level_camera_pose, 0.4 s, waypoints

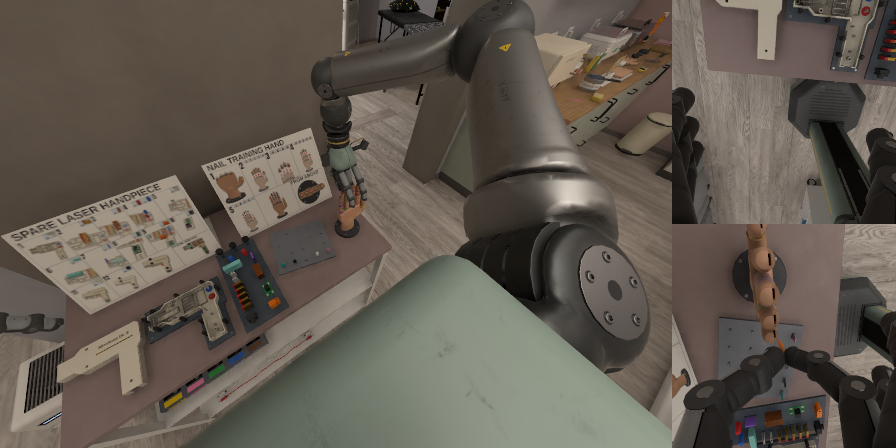R 22 498 515, 9 99 -13, 57 -16 -81, 0, tips 0 -8 144, 23 78 145, 0 7 145, -23 79 145. L -490 356 37, 0 100 0, 82 0 57, 126, tips 0 76 145, 23 -74 147, 0 -74 147, -23 -74 147. Base. Head -35 53. Camera 746, 0 80 60, 100 0 0
R505625379509599487557484419000t500500500i500500500m500500500r500500500 L377589259500600500582500557126t500500500i500500500m500500500r500500500 B500500500 E500500

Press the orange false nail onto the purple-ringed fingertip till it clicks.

R506628379509599487558484420000t500511495m500484492
